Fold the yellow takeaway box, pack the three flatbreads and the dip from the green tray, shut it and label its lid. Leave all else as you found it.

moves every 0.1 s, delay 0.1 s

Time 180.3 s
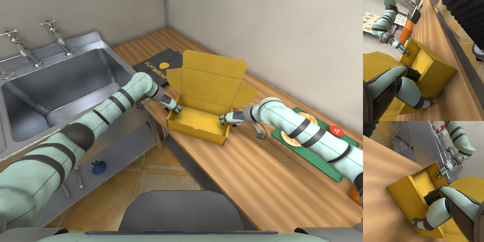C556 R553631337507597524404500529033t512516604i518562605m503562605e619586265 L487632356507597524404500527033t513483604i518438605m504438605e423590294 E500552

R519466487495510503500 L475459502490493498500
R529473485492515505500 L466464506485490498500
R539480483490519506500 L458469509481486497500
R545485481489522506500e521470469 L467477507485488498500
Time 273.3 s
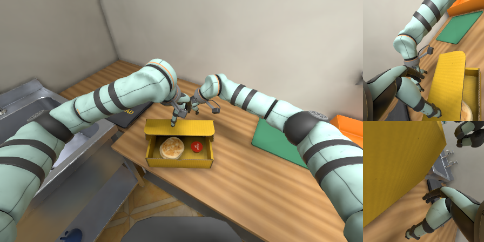C549 R506621365500597526400502493074t512496604i517582605m504583605e578571304 L501591332499600501447500415074t512504604i518418605m503417605e419574300 E500545

L500500497
L500500498
hold
hold
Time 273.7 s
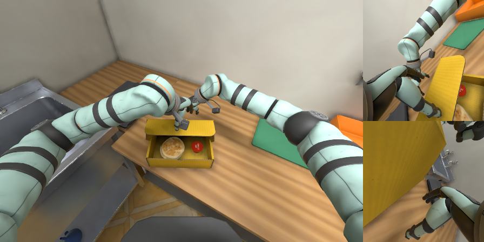C549 R507620365500597526400502493074t512496604i517582605m504583605e579571304 L502592331504600506449507414074t512504604i518418605m503417605e419576299 E500545

Lt501500500
hold
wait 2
L500504493503500498500
L499509487507500496500
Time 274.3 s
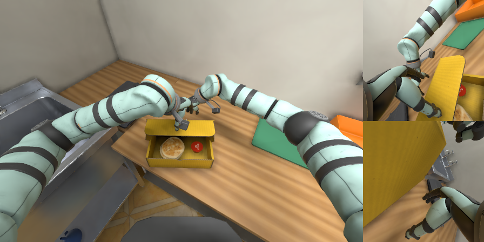C549 R507621365500597526400502493074t512496604i517582605m504583605e578571304 L502592331504600507449508414074t513504604i518418605m503417605e419578298 E500545

L498511484508500495500
R500500498 L498512485507500495500
R500507496 L499513486507500495500
R500515494 L499513486507500495500
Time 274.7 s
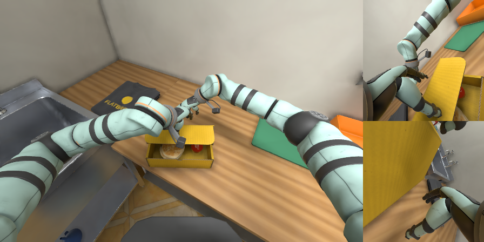C549 R507621365500597526400502493074t512496604i517582605m504583605e579572304 L502598325511598518450521416074t513504604i518418605m503417605e415587292 E500545

R500519494 L499514487507500496500
R501519494 L499515488508500496500
R500517493 L498518491509500494500
R499516492 L498521494510500494500
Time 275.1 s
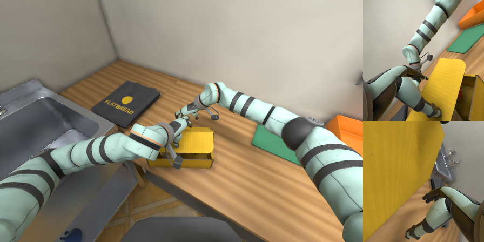C549 R507630363500597526400502493074t512496604i517582605m504583605e579577302 L502604320518594529452534419074t513504604i518418605m503417605e411596284 E500545

R499515493 L499520498508500495500
R500513494 L499517502t500500501
R501507496 L500515506502500499500
R501502498 L501512509501500500500
